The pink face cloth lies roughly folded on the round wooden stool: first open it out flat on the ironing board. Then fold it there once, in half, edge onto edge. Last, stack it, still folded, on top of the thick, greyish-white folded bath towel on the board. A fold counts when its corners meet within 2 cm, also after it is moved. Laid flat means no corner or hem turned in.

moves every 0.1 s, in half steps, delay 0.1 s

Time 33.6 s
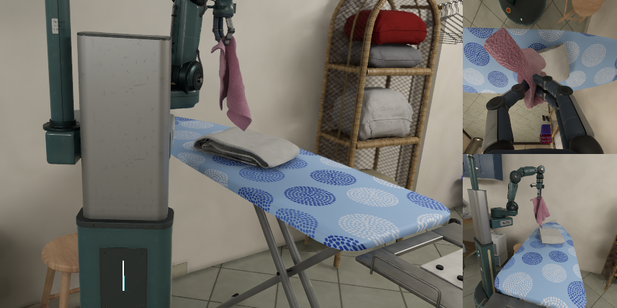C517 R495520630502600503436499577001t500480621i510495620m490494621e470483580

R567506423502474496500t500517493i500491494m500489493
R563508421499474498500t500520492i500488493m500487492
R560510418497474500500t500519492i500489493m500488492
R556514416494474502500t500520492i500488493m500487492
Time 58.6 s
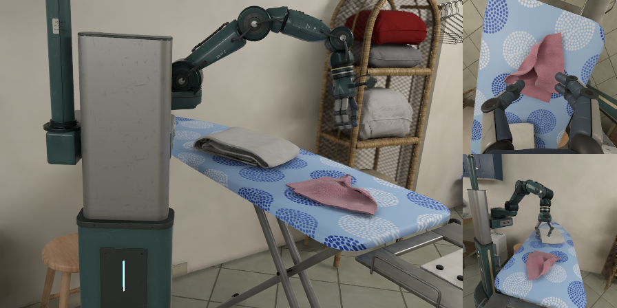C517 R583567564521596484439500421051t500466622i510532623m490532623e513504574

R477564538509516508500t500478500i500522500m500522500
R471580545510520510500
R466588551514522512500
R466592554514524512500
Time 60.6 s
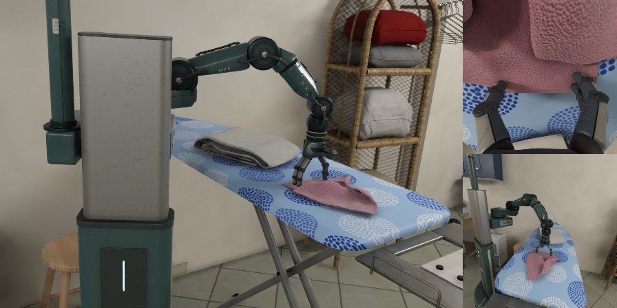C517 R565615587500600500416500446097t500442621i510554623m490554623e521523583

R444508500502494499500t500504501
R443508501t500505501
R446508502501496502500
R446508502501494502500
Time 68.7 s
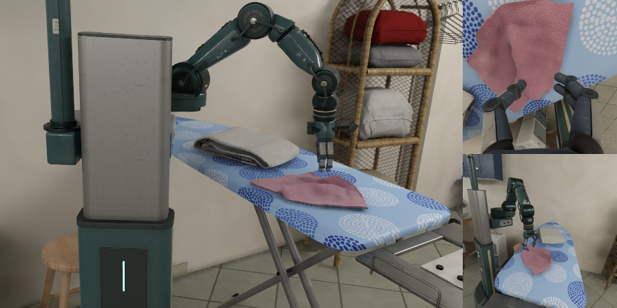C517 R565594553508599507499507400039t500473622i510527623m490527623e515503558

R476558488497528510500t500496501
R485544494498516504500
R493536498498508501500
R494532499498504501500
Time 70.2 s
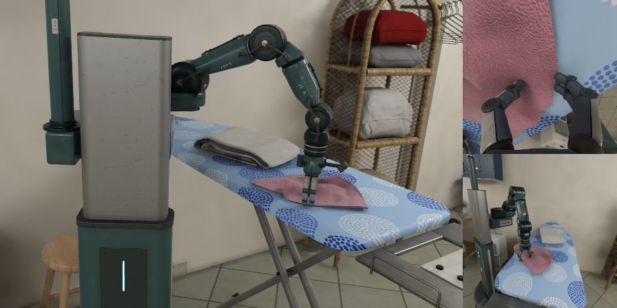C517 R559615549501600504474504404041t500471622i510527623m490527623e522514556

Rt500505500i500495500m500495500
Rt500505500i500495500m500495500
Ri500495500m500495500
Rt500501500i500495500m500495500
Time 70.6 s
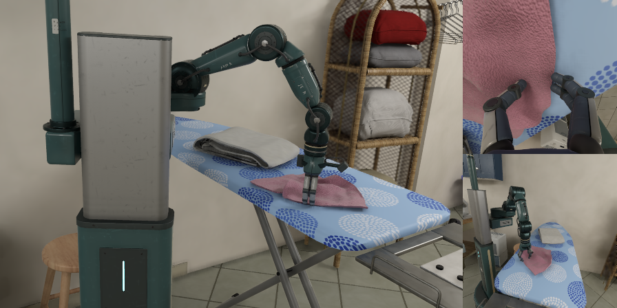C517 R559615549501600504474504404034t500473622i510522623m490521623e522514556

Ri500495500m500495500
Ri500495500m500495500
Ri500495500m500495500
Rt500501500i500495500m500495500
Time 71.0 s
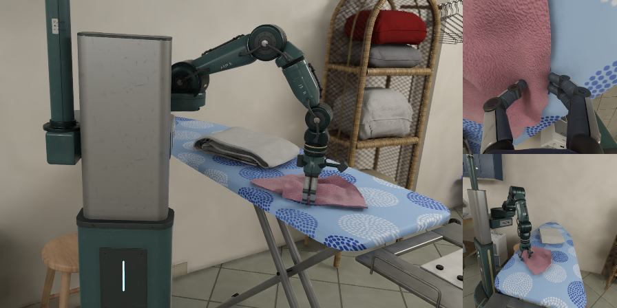C517 R559615549501600504474504404029t500473622i510517623m490516623e522514556

Rt500501500i500495500m500495500
Rt500500501i500495500m500495500
Ri500494500m500495500
Ri500494500
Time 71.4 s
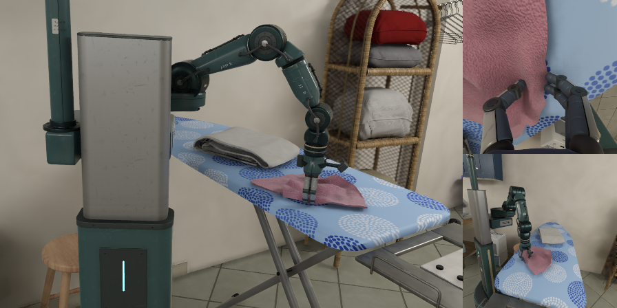C517 R559615549501600504474504404025t500472622i510513624m490510623e522514556

R497504502t500512497i500491496m500492496
Rt500526491i500482491m500483491
Rt500535483i500475485m500477486
Rt500527486i500478488m500481490
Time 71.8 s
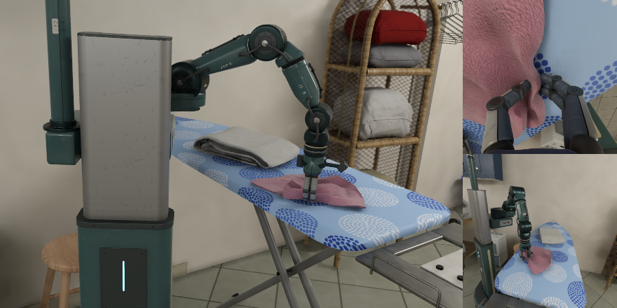C517 R559615549501600504474504404001t500486619i510502619m490501619e523514556

Rt500523488i500483491
hold
Ri500483491
Rm500482490
R498500501500500500500t500524487i500482490
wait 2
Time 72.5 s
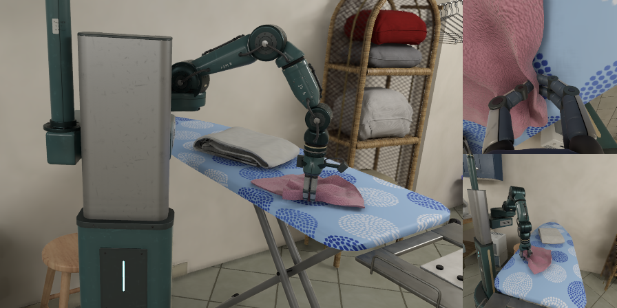C517 R559615549501600504473504404001t500485619i510501620m490500620e523514556

hold
Rm500482489
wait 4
R498500501
R502488499500492500500
R505474496500484500500
R508460494500478500500
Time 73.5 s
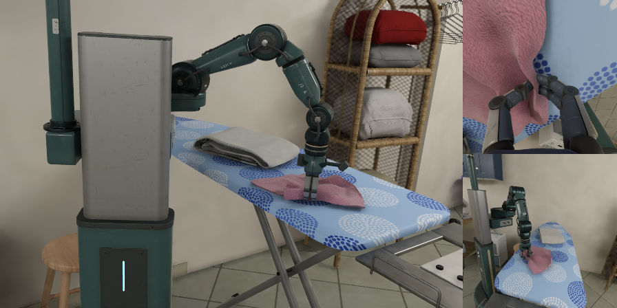C517 R560613549500600504479504402001t500485619i510501620m490500620e522513555

R511452491500472500500m500481489
R513448490502470499500
R511450489503470500500t500525486
R515458486503468500500i500482489
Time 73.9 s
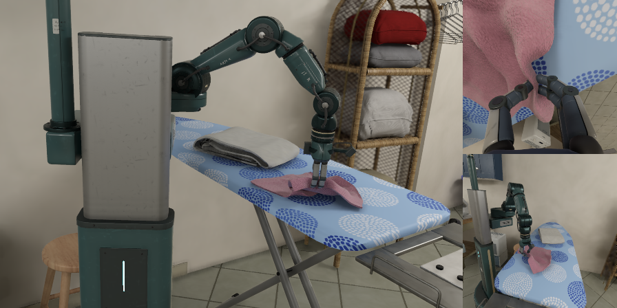C517 R563602546499600505501505400001t500485620i510501620m490500620e520508554

R517470479503466500500
R520482474506466501500
R524492472506468501500
R524500469506468501500
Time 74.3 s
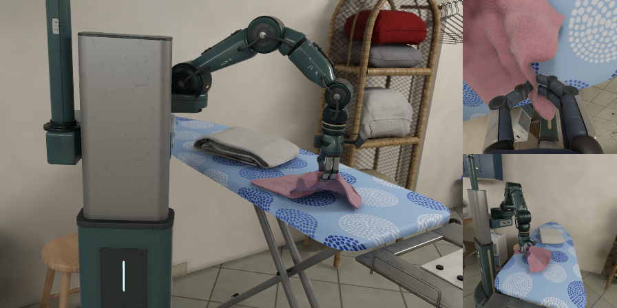C517 R567598542497600508523508403000t500485620i510500620m490500620e521509550

R523506467507468502500
R522514470506474501500
R519522475507480500500
R515528481506488498500
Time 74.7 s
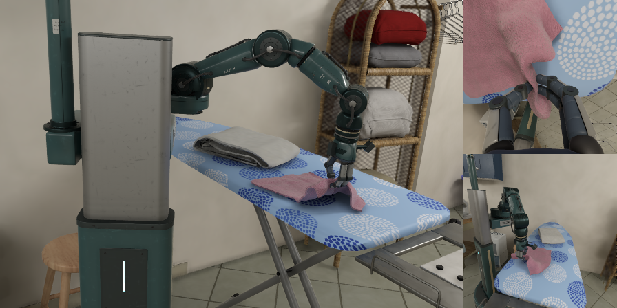C517 R572600535494599512543513411000t500485620i510500620m490500620e525517543

R512530483504492499500
R511532484504494499500
R512532483503496498500
R512530486503496498500
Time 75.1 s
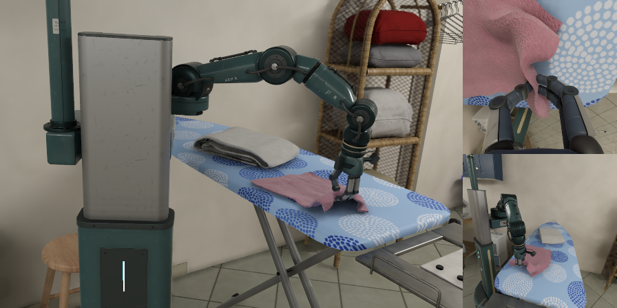C517 R576607530494599515549516414000t500485620i510500620m490500620e529526538

R509526488503496500500
R502516493
R499504498
R498498501500500497500
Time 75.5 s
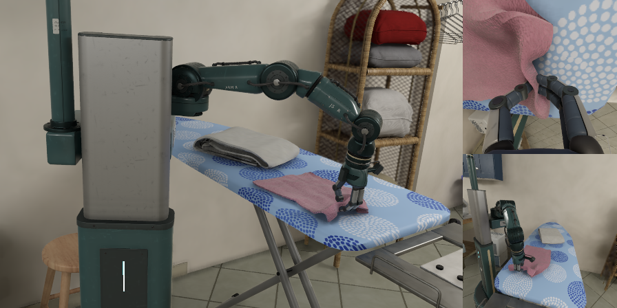C517 R578612528493598517551518416000t500485620i510500620m490500620e530534535

hold
R497498502
Ri500483490
Rt500516493i500493496m500492496
Rt500495501i500518503m500518503
Rt500477503i500532504m500534504
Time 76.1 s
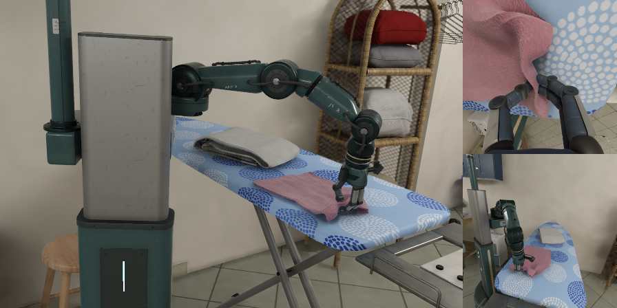C517 R578612528494598517551518416002t500485620i510501620m490501621e530534535

Rt500472502i500537502m500540501
Rt500478501i500528500m500528500
Rt500491500i500515499m500514499
hold
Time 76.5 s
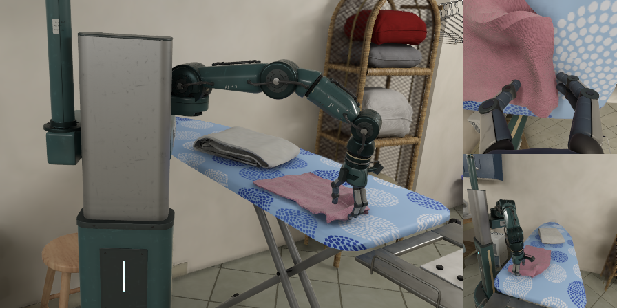C517 R578612528494598517551518416060t500461622i510535624m490536624e530534535

Ri500502500
R499498498
R502498496500500497500
R502496496
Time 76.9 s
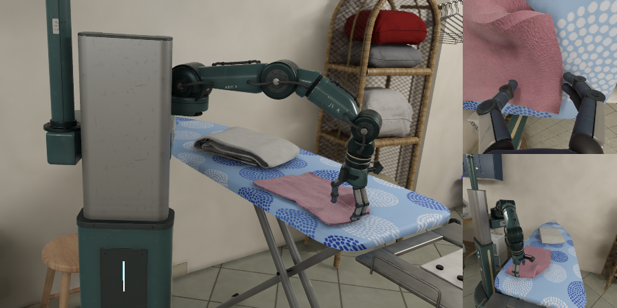C517 R578612527494598517551517416067t500459623i510541623m490540623e530534534

R499494496500500497500
R501488494
R502480493498500497500
R501474494496500498500
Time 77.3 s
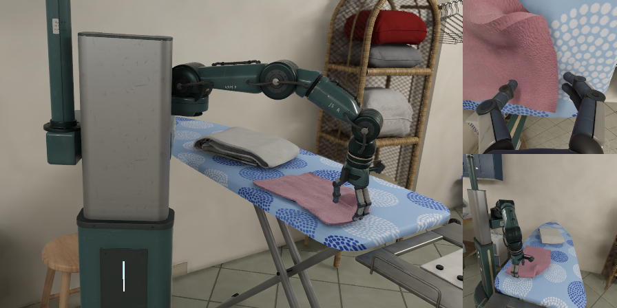C517 R579610526496598517551517416067t500459623i510541623m490540623e530533533

R500470497494500499500
R498460501491500502500
R495446506488500501500
R490438520492498499500
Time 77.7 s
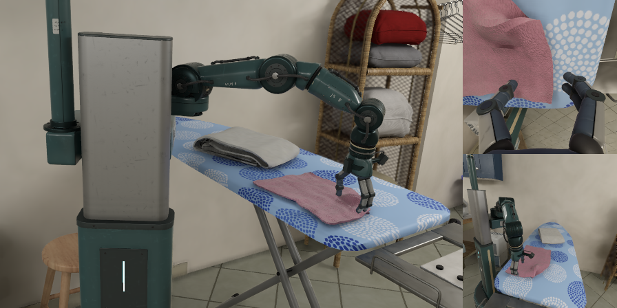C517 R580602525496599512551512415067t500459623i510541623m490540623e529527536

R486434534495498494500
R481426550499496488500
R477416566503494485500
R475410572507496482500
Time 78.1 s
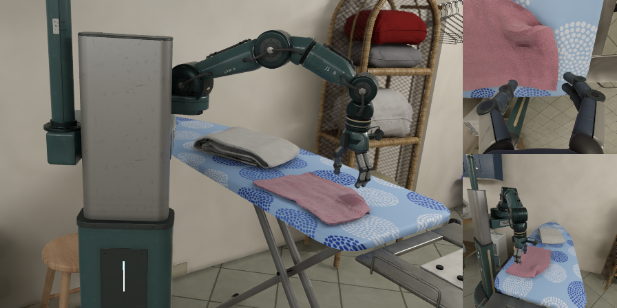C517 R578589531501600509553507416067t500459623i510541623m490540623e524514542

R475410570505496481500
R477418566505494484500
R480428559505494486500
R485446542504498489500
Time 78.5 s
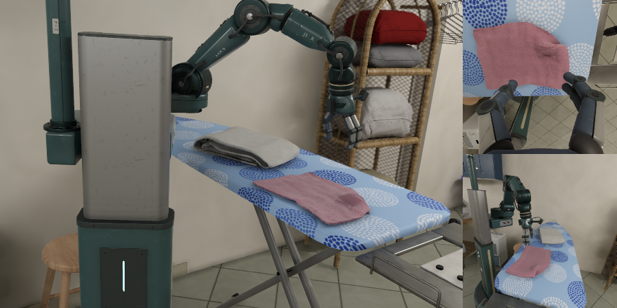C517 R573568548516598513558502418067t500459623i510541623m490540623e508495555

R489464529502498493500
R494482515502498496500
R498494507
hold
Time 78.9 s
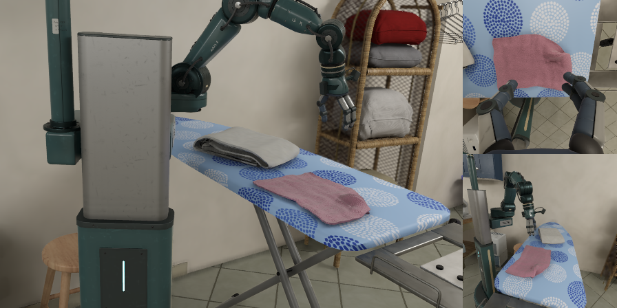C517 R571561553521597515559500419067t500459623i510541623m490540623e504493557

hold
R503506500501510502500t500503500i500497500m500497500
R508516501504522502500t500512500i500488500m500489500
R518528504507536502500m500489500
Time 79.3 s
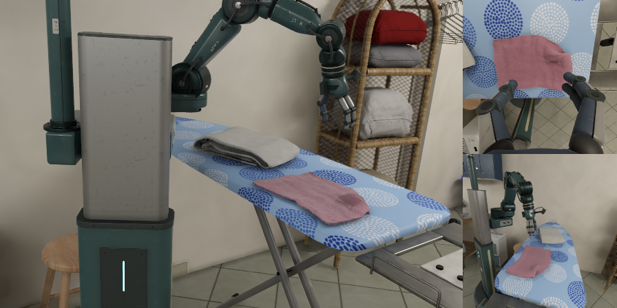C517 R572562553521597515556501417066t500459623i510540623m490540623e505493557

R525536503510548503500t500505500i500499500m500499500
R532544503511558504500t500507499i500492499m500492499
R535548503514564505500t500502500i500497500m500496500
R535550503515566506500t500510498i500492499m500492499
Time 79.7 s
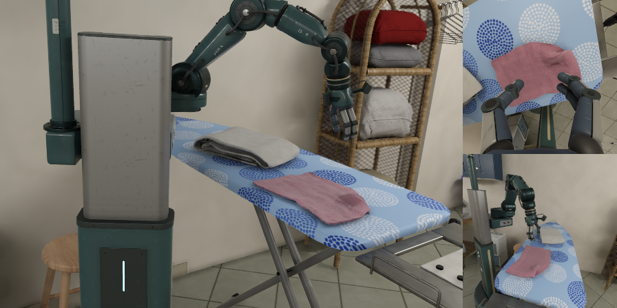C517 R578570554523596514524509403048t500470622i510532623m490532623e511498557

R535550503515566506500t500499500i500499500m500499500
R536552505515564503500t500498500m500501500
R534552504517564502500
R534550504517566502500
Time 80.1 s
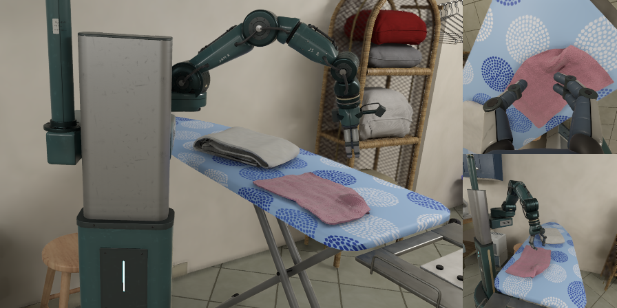C517 R586582554526596514475520405039t500473622i510527623m490527623e519507557

R535550503516566505500
R535550503518566504500i500501500
R535550503517564502500
R531546504517556502500
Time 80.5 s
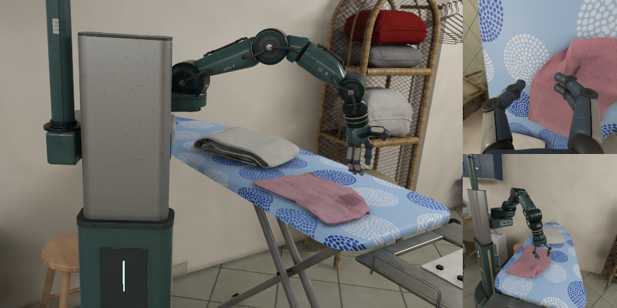C517 R596595554529595512428531437042t500471622i510528623m490528623e527521557

R525542503514548502500
R516538501510536500500
R506536501506522498500
R497534500505510496500
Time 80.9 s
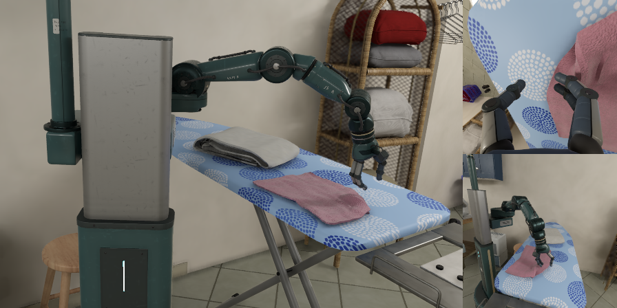C517 R601603555532594512413534465042t500471622i510528623m490528623e529528556

R494532499502504496500
R492530499500502497500
R490528500500500497500
R494516499
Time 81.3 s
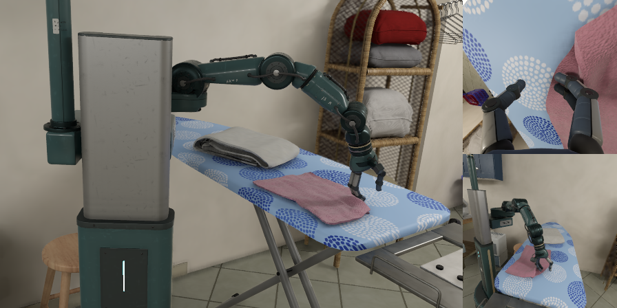C517 R600612554535593512412537470042t500471622i510528623m490528623e530532556

hold
R498504501
Ri500502501m500502501
hold
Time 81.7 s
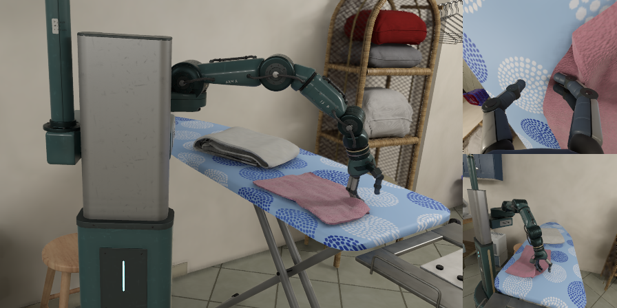C517 R600613554535593512412537470041t500471622i510526622m490526623e530533556

R508502504499490496500m500503501
R517502509498480494500i500503501
R525504513494474492500m500503501
R529504515491470489500m500503501
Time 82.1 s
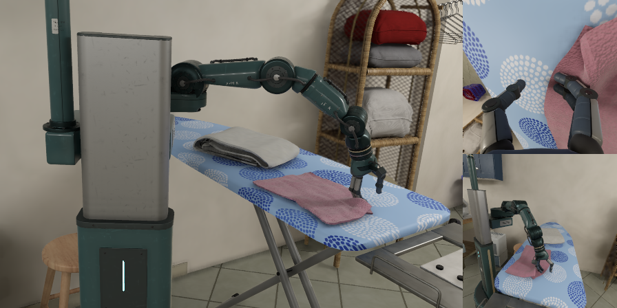C517 R603612555537592514418539459041t500471622i510527623m490527623e531536555

R529502518491462485500m500504501
R526500520489458483500i500502501
R517484519489464486500
R508462514491472492500
